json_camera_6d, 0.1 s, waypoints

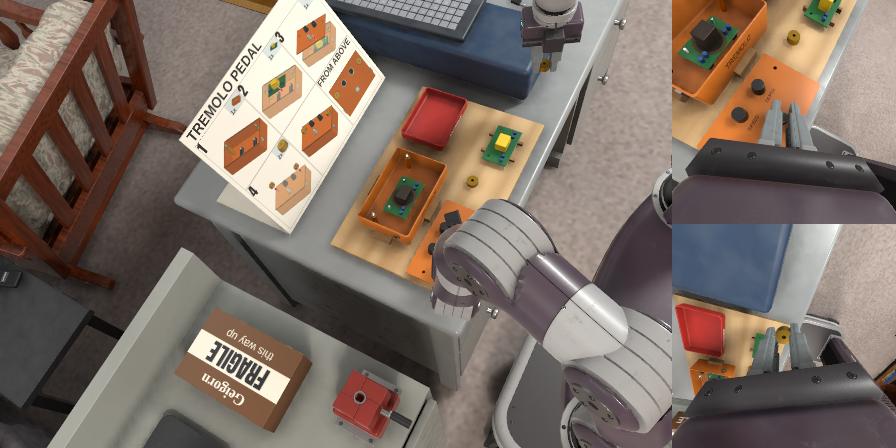R 384 -297 1105, 19 43 88, 98 -4 -19, 20. L 234 38 1087, 26 -30 92, 97 8 -25, 12. Base. Camera 1827, -19 -43 -88
{"right": {"position": [0.384, -0.297, 1.105], "rotation": [0.049, -0.904, 0.424, 0.980, -0.038, -0.194], "gripper": 0.020}, "left": {"position": [0.234, 0.038, 1.087], "rotation": [-0.003, -0.951, -0.310, 0.966, 0.077, -0.246], "gripper": 0.012}, "base": [0.000, 0.000, 0.000]}

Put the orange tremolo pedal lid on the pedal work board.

{"right": {"position": [0.385, -0.297, 1.105], "rotation": [0.047, -0.905, 0.423, 0.981, -0.038, -0.191], "gripper": 0.000}, "left": {"position": [0.236, 0.042, 1.093], "rotation": [-0.008, -0.950, -0.313, 0.970, 0.069, -0.233], "gripper": 0.000}, "base": [0.001, 0.000, 0.000]}
